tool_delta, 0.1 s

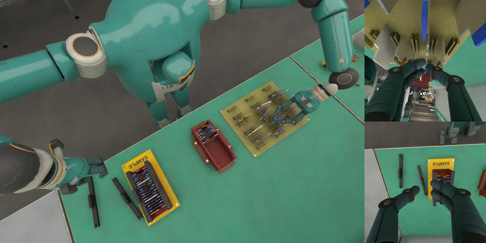R -266 477 22, 0 100 0, 85 0 53, 21, tips 0 -20 145, 12 18 147, -12 18 147. L 389 646 257, -57 76 -30, 52 5 -85, 0, tips 0 10 146, 12 -7 147, -12 -7 147. Base. Camera 713, -3 93 36, 100 3 0

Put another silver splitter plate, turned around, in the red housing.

R500500500500500500501t500500500i500501500m500501500 L500500500t500481490i500514493m500514493 B500500500
